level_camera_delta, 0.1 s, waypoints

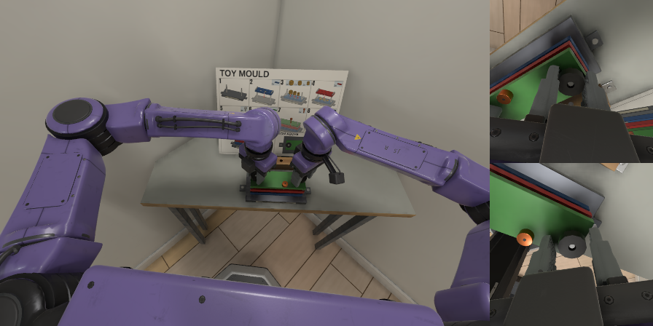R 173 510 293, 0 100 -1, 83 0 56, 42. L 33 510 300, 0 100 0, -71 0 70, 30. Base. Camera 1422, 0 83 56, 100 0 0

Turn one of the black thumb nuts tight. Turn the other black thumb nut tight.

R499500502501500500501 L500500501500499499512 B500500500
